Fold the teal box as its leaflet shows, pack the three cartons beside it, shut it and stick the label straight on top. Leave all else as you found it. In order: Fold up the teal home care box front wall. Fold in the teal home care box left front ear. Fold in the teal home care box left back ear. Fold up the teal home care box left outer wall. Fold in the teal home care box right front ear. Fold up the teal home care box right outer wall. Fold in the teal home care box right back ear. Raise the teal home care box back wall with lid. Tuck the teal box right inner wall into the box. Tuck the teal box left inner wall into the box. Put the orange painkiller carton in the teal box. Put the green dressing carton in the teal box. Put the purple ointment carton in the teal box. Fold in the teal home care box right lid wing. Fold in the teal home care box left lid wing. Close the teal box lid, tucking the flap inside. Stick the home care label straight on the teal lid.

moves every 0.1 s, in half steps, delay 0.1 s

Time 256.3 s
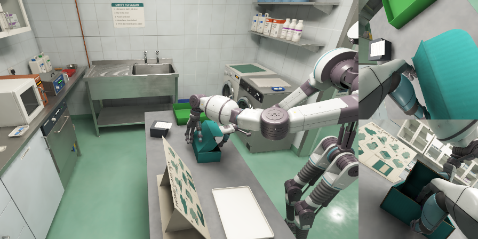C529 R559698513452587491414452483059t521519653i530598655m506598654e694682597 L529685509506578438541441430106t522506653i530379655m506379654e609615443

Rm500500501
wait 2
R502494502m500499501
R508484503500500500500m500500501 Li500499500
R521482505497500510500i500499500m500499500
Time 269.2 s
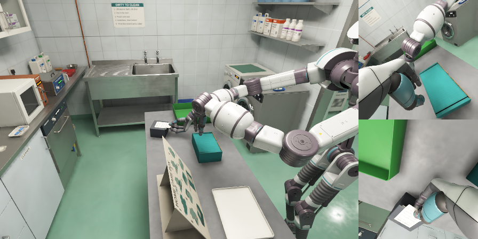C529 R491691561402517510517598496000t522548653i530564655m506566653e638630598 L534660499501600495514495401027t522466653i529418654m506418654e617620404

hold
hold
hold
hold
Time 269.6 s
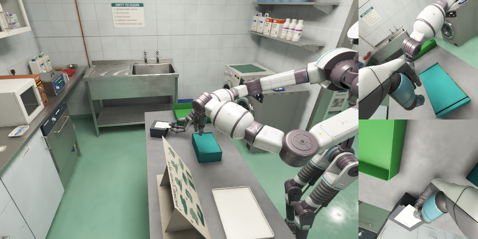C529 R491691561402517510517598496000t521548653i530564655m506566654e638630598 L534660499501600495514495401027t522466653i529418654m506418654e617620404

R498500500
hold
hold
R506484499
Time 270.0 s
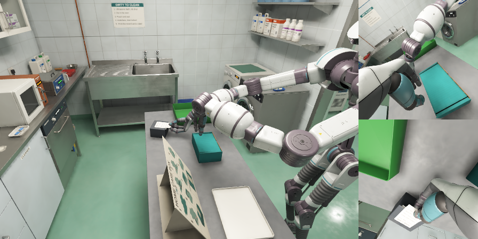C529 R491691561402517510517598496000t521548653i530564655m506566654e638630598 L534660499501600495514495401027t522466653i529418654m506418654e617620404

R514468498
R520458497
R522456497
R527442494
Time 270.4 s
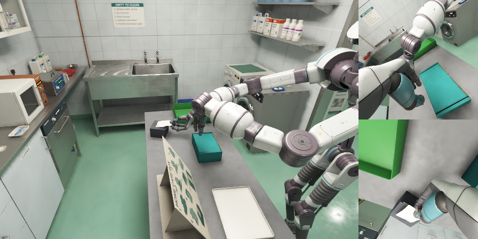C529 R493685561402517510517598496000t521548653i530563655m506566654e639628602 L533660499501600495514495401027t522466653i529418654m506418654e617620404

R535432491500498500500
R547440479500496500500
R564458467500492500500
R578478452500488500500
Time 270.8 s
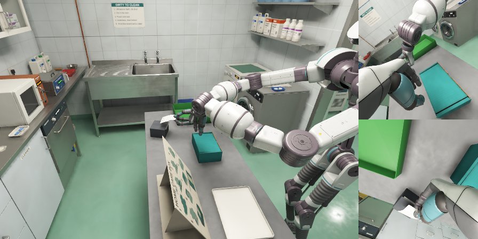C529 R503671557402517508517598497000t521548653i530563655m506566654e644623612 L534660499501600495514495401027t522466653i529418654m506418654e617620404

R585492443500486500500
R588500439500486500500
R588502439500484502500
R588504439500484500500
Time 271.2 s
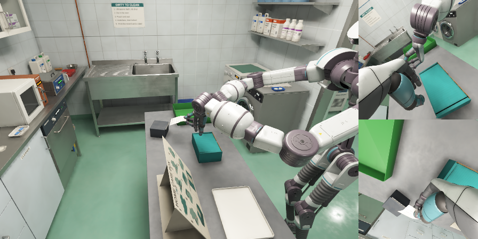C529 R522670544402517498517598499000t521548653i530563655m506566654e651625620 L534660499501600495514495401027t522466653i529418654m506418654e617620404

R588504441500484500500
R590504439500484500500i499493497m500497498
R590504439500484500500
R586504439500486500500
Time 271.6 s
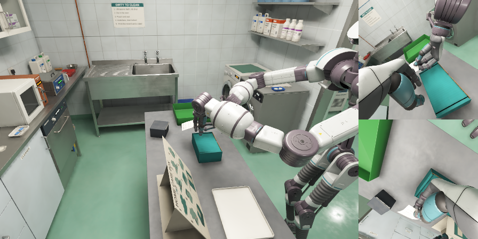C529 R539670533402517488517598501000t521548653i530563655m506566654e655627623 L534660499501600495514495401027t522466653i529418654m506418654e617620404

R579512444500486498500
R555528460501490496500
R527540480501494492500
R509542491500498488500
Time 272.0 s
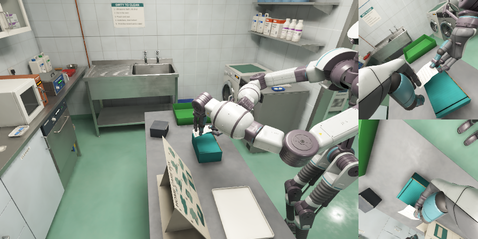C529 R556673521404519479519598503000t521548653i529563655m506566653e657630624 L534660499501600495514495401027t522466653i529418654m506418654e617620404

R502534498502498484500
R500528498503498479500
R500520498503500479500
R498512498502500488500
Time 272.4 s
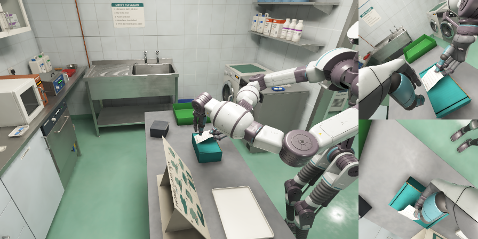C529 R557682520408532478532595505000t521548653i529563655m506566653e655630621 L534660499501600495514495401027t522466653i529418654m506418654e617620404

hold
hold
R500500502
hold
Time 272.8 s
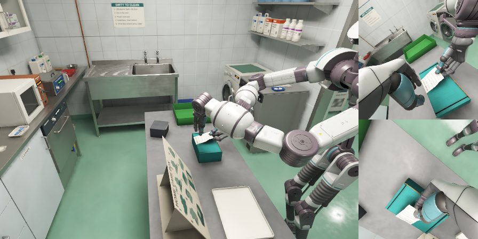C529 R557683520409535478535594505000t521548653i529563655m506566653e654630621 L534660499501600495514495401027t522466653i529418654m506418654e617620404

hold
hold
R500502502
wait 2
R506490499500504500500
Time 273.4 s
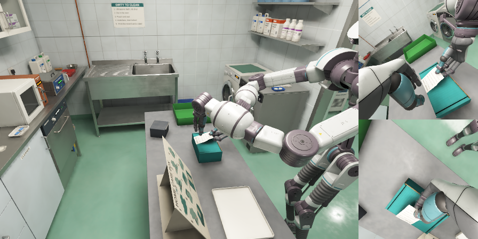C529 R557683520409535478535594505000t521548653i529563655m506566653e654630621 L534660499501600495514495401027t522466653i529418654m506418654e617620404

R509482495500508500500
R509492493500506500500
R507514495500504500500
R506516497
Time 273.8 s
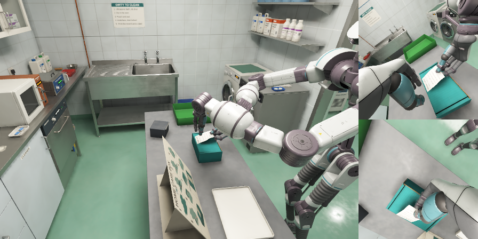C529 R559681519408536482536593503000t521548653i529563655m506566653e654630620 L534660499501600495514495401027t522466653i529418654m506418654e617620404

R502504500500502500500
R498498500
hold
hold
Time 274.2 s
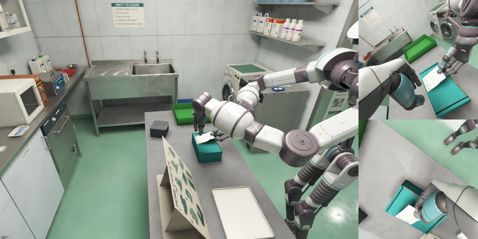C529 R559683519408536483536593503000t521548653i529563655m506566653e654631619 L534660499501600495514495401027t522466653i529418654m506418654e617620404

hold
hold
R500498498
hold
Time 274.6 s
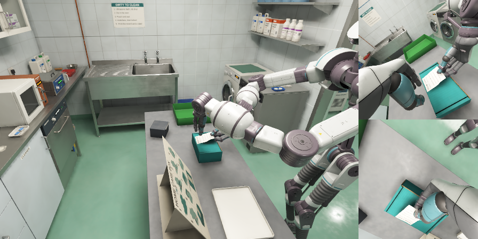C529 R559683519408536483536593503000t521548653i529563655m506566653e654631619 L534660499501600495514495401027t522466653i529418654m506418654e617620404

hold
hold
L504518516
L507538535e499512518
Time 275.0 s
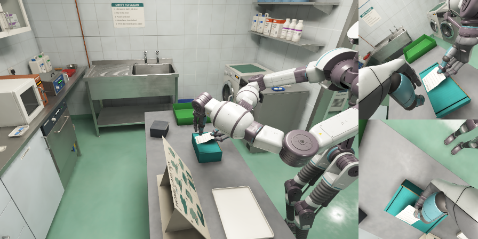C529 R559683519408536483536593503000t521548653i529563655m506566653e653631619 L534660500501600495514495401027t522466653i529418654m506418654e617620404

L511556551
R500500502 L511560559
L512566557
L511566547
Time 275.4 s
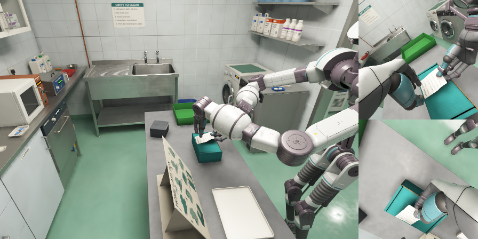C529 R559683519408536483536593503000t521548653i529563655m506566653e654631619 L536673511501600495514495401027t522466653i529418654m506418654e617626412

L508554527500500502500
L506544511
L502538500
L500532498
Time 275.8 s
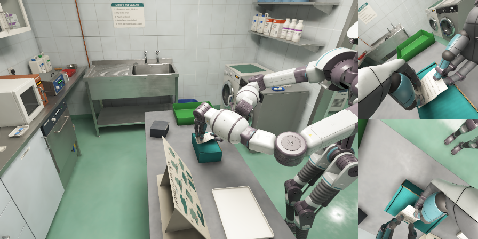C529 R559683519408536483536593503000t521548653i529563655m506566653e653631619 L537684516501600495514495401027t522466653i529418654m506418654e618631416

L500520500
L502518498
Lm500498501
Li501497502m500497502
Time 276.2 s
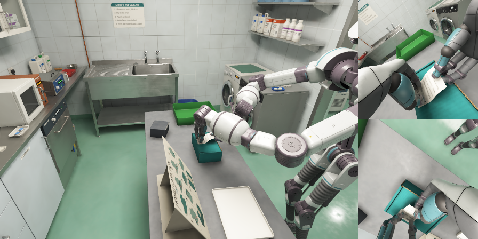C529 R560683519408536483536593503000t521548653i529564655m506566653e654631619 L538686517500600496514496401025t522466653i529421653m506420653e619632416

Rt500508497i500494497m500498499 Li501496502
Rt500503499i500498499m500499500 Li501495502m500496502
Rt500499500i500501500m500501500
Li501494502
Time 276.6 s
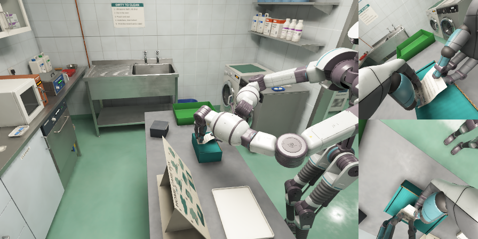C529 R560683519408536483536593503000t521548653i529565655m506566653e654631619 L537686517500600497514497401026t522466653i530421654m506420654e619632415

Rt500499500i500501500m500501500 Lm499495502
Rt500499500i500501500m500501500 Li501493502
Rt500497500i500503500m500503500
Rt500495500i500509500m500506500
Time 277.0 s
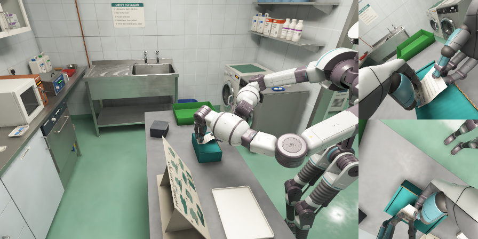C529 R560683519408536483536593503000t521547653i529566655m506567653e654631619 L537686516500600497514497401026t522466653i530420654m506419654e619632415

Rt500496500i500511500m500505501 Li501492501
Rt500498500i500509499 Lm500495502
Rm500501501
Ri500499500m500502501 Li501492502
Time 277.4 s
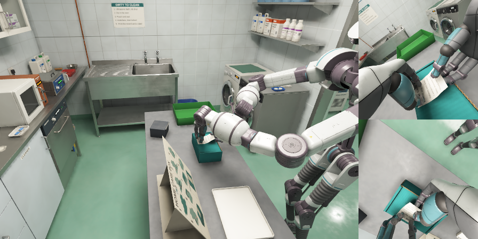C529 R560683519408536483536593503011t521542653i530576654m506572654e654631619 L537686516500600496514496401027t522466653i530419654m506418654e619632415

R498500500t500498500i500499501m500504501 Lm500496503
R507498503m500505501
R519494503t500497500m500505500 Li500492502m500496503
R529494506t500497500i500502500m500505500
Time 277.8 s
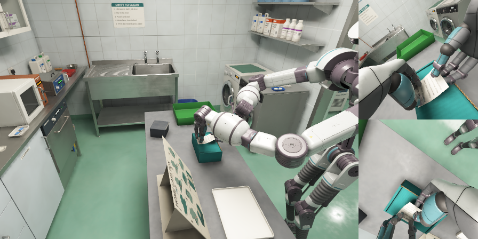C529 R561682519408535483535593503014t521541653i529576655m506575655e654631620 L537686516500600496514496401027t522466653i531418655m506418654e619632415

R537492507t500499500i500499499m500502499 L500516498
R538486515t500496500i500501498m500503499 L499504496m500495502e496490499
R536478523t500498500i500498498m500500499 L504492497i499496501
R531464544t501495500i500503499m500502500 L522490501i499499500
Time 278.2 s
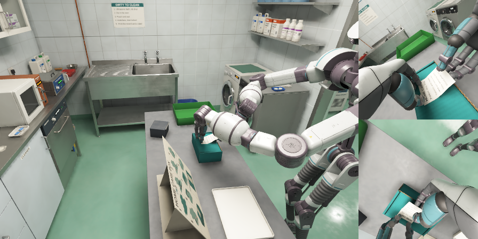C529 R568680521408535483535593503022t521538653i530579654m506581654e658630625 L538685516500600496514496401032t522466653i531413656m506415656e618631414

R528452565t501497500m500501500 L541494506i499503499m500502499
R532444578t501495500i500507500m500504500 L543504506i500506499m500504498
R532444580t500498500i500504500m500501500 L533514505i500505499
R524456565t500495500i500507500m500504500e546454552 L516522502
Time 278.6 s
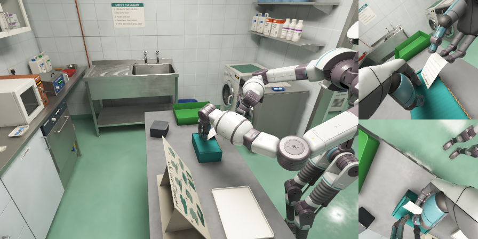C529 R575669536408535483535594503030t522533653i530584654m506583654e669620639 L545684517500600495514495401030t522466653i530416655m506417655e620632410

R514472544t500498500i500504500m500502500 L504526499
R505490523t500495500i500507500m500505500 L498520500i500501500
Rt500493500i500509500m500507500
R498504498t500490500i500512500m500510500
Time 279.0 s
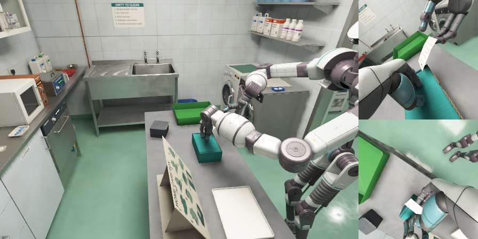C529 R578663544408535483535593503039t521530653i530590654m506587654e674615644 L547686518500600496514496401027t522466653i530419654m506419654e621633410

Rt500488500i500514500m500511500
Rt500488500i500515500m500511500
Rt500488500i500516499m500511500 Li500498500m500498501
Rt500488500i500516499m500511500 Lm500497501
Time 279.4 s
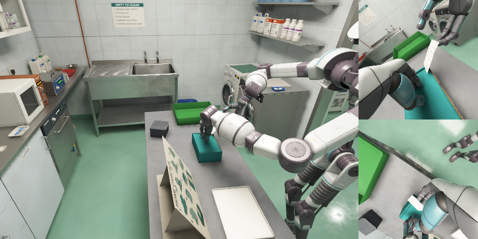C529 R578663544408536483536593503064t521518653i530605654m506599654e674615644 L547686518500600496514496401026t522466653i530419654m506420654e621634410

Rt500488500i500515498m500511500 Li500498501
Rt500490500i500512499m500509500
Rt500494500i500506500 Li500497501
Ri500501501 Lm499497502
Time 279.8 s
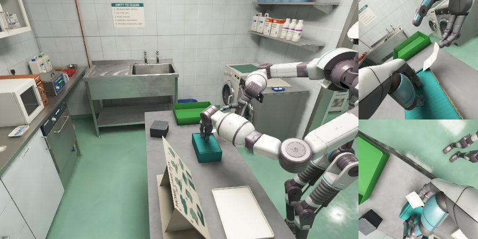C529 R578663544408536483536593503096t521503653i530625652m505613655e674615644 L547686518500600496514496401027t522466653i530419654m506419654e621634410

Ri500496501 L499514496i500497501
Ri500494501 L499502496m499497502
Ri500493501 L504490497m500497502
Ri500493501 L523486503
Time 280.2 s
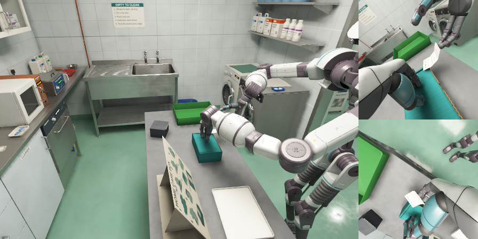C529 R578663544408536483536593503097t521501653i530623654m505614655e674616644 L547686518500600496514496401028t522466653i530417655m505418655e621634410

Ri500494501 L541490506i500501499m500500499e507496479
Ri500495500 L543504506i500502499m500502499
Ri500497500 L533514503
Ri500498500 L517522504
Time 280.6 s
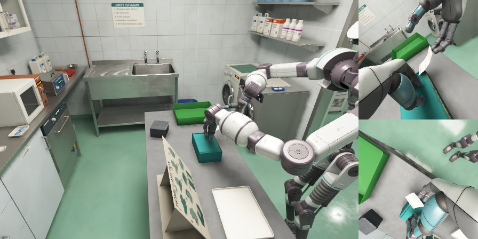C529 R578663544408535483535593503093t521501653i530615655m505614655e674615644 L553684518500600495514495401029t522466653i530418655m505417655e622633406

L504526501
L500516500
Ri500501500
Li500499501
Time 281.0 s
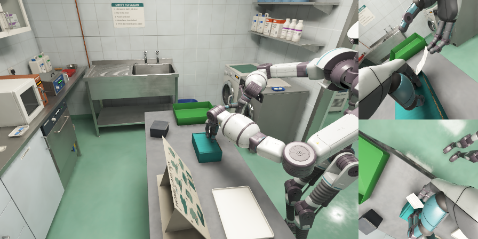C529 R578663544408536483536593503092t521501653i530613655m505614655e674615644 L556686519500600496514496401026t522466653i530419654m506420654e623635405

hold
Ri500501500 Li500498501m501498501
Lm501497501
hold
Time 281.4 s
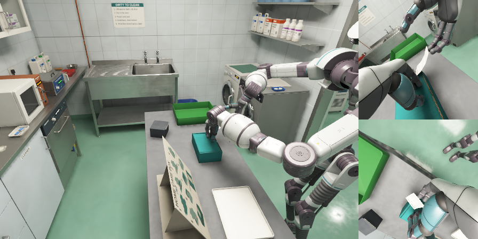C529 R578663544408536483536593503093t521501653i530614655m505614655e674615644 L556686519500600496514496401027t522466653i530419654m506419654e623635405

Lm500497501
Li500497501
R496500503 Lm500497501
Li501497501
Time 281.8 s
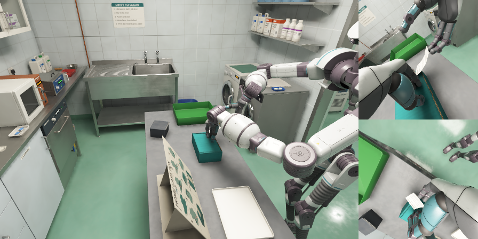C529 R578663544408536483536593503093t521501653i530614655m505614655e674615644 L556686519500600496514496401027t522466653i530419654m506419654e623635405

Ri500501500 Lm500497501
R498502500
Lm499497501
hold
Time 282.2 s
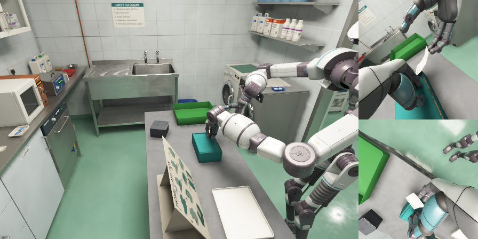C529 R578663544408536483536593503093t521501653i530615655m505614655e674615644 L556686519500600496514496401027t522466653i530419655m506418654e623635405

hold
L500498498t500503500i500493500m500494501
L500478498t500502500
L491454493t500505500i500492500m500491501
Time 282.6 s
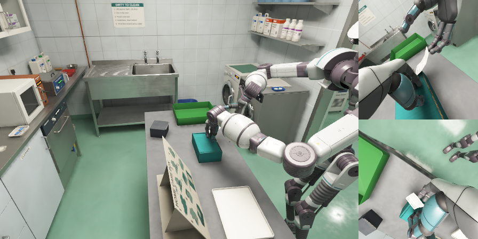C529 R578663544408536483536593503094t521501653i530615655m505614655e674615644 L556686519501600496514496401029t522467653i530417655m505417654e623635405

Ri500499500 L483440482t500502500i500499500m500499500
L473446468t500505500i500499500m500498499
L461452455t500503500i500501500m500501499
L450450445t500506500i500497500m500497499e490462483
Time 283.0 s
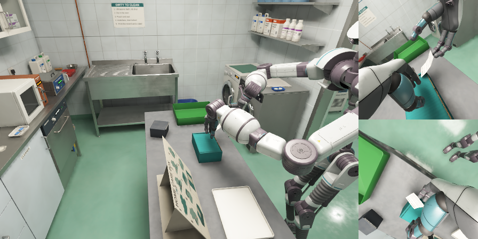C529 R578663544408535483536593503093t521501653i530615655m505614655e674615644 L552675515500600495514495401039t521471653i530411655m506411655e621630403

L445450439t500502500i500499500m500499500
L449450441t500504500i500496500m500496500
L456458448t500501500i500498500m500499500
L466468460t500505500i500495500m500496500
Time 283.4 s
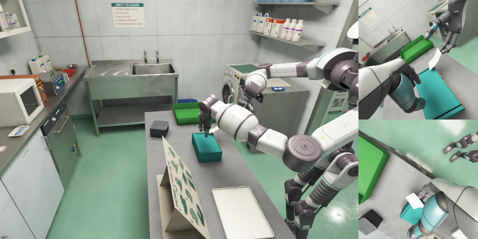C529 R577663544408536483536593503093t521501653i530614655m505614655e674615644 L540662501501600495514495401047t521475653i530409655m506408654e619621399

L476478475t500507500i500493500m500493500
L488490488t500507500
L495498497
hold
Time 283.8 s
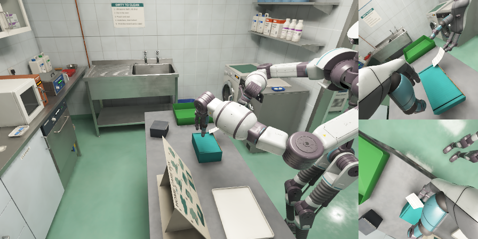C529 R578663544408536483536593503093t521501653i530614655m505614655e674615644 L536658496501600495514495401060t521482653i530402655m506401654e618619399

hold
R495500493503500506500
R491502483504500512500
R491502479502500514500
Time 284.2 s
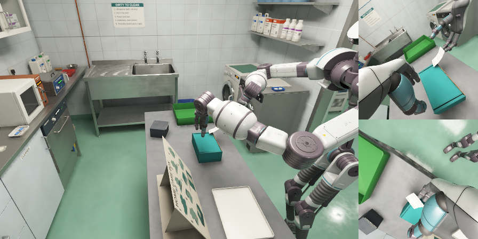C529 R577663543407533484533594504093t521501653i530614655m505614655e673617642 L536658496500600495514495401062t521483653i530401655m506401654e618619399

R491502481502500514500
R491500483504500514500i500501500
R493500481504500512500
R493502479501500510500
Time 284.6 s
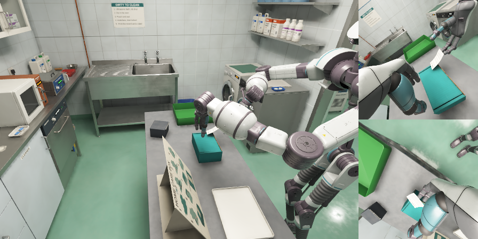C529 R575663539404524484523597506093t521501653i530615655m505614655e670620640 L536658496501600495514495401062t521483653i530401655m506401654e618619399

R493504479501500508500
R495504477501498508500
R495502477503498506500
R495504477503500506500
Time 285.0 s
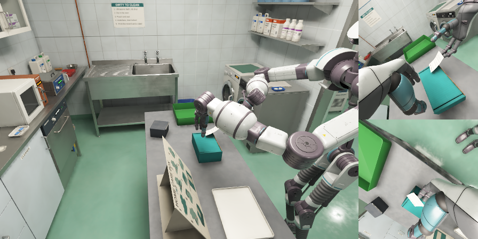C529 R573663534403518483517598508094t521501653i530615655m505614655e667623636 L536658496501600495514495401062t521483653i530401655m506401654e618619399

R494502475501500508500i500499500
R494504475501500506500
R493502477501500506500
R493502477501500506500
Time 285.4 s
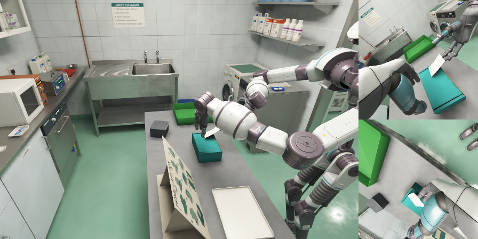C529 R572663529402514484513599509093t521501653i530615655m505614655e665626633 L536658496501600495514495401062t521483653i530401655m506401654e618619399

R495502479503500506500
R498502486
R499502496500500502500
hold
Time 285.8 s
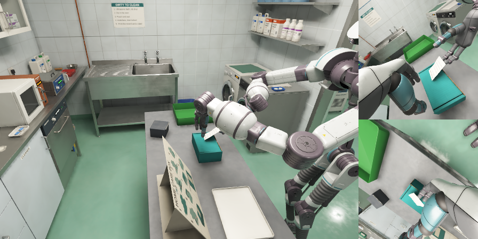C529 R571663525402511484509599510093t521501653i530614655m505614655e662628629 L536658496501600495514495401062t521483653i530401655m506401654e618619399

hold
hold
hold
hold
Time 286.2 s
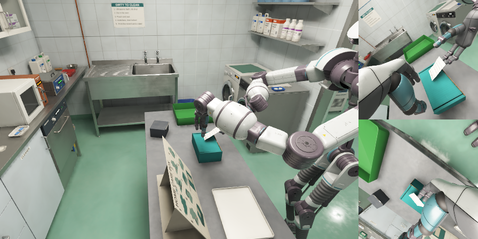C529 R571663525402510484509599510093t521501653i530614655m505614655e662628630 L536658496501600495514495401062t521483653i530401655m506401654e618619399

R502502500
hold
hold
hold
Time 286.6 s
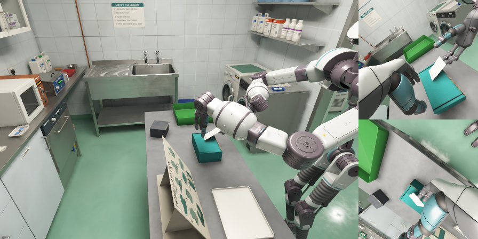C529 R571664525402510484509599510093t521501653i530614655m505614655e662628630 L536658496501600495514495401062t521483653i530401655m506401654e618619399

hold
R491502493502498500500
R484506486506494501500
R481508482508494501500i500501500
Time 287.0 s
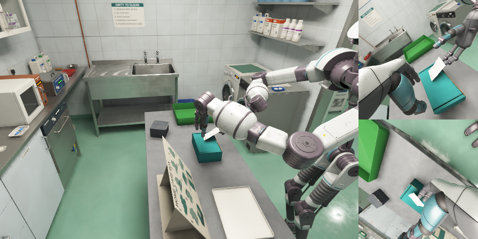C529 R570664524402510483508599511093t521501653i530614655m505614655e662628629 L536658496501600495514495401062t521483653i530401655m506401654e618619399

R483508482508494501500
R481506482508494501500
R482508484506494501500
R484512488506496501500
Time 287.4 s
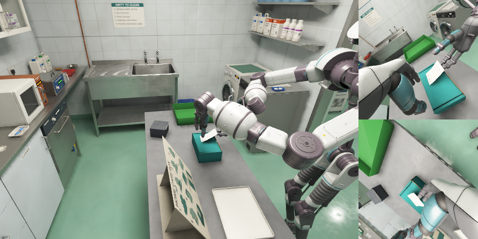C529 R565666519403511478507598518094t521501653i530615655m505614655e657628625 L536658496501600495514495401062t521483653i530401655m506401654e618619399

R489516492504496501500
R491516493
R491516495502498500500i500499500
R491514495504498499500
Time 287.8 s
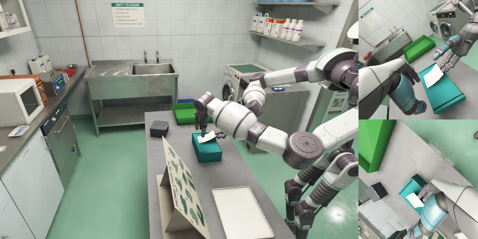C529 R563669518403511476506598521093t521501653i530615655m505614655e656630623 L536658496501600495514495401062t521483653i530401655m506401654e618619399

R491512495
R495508497
R500504498500498500500
hold
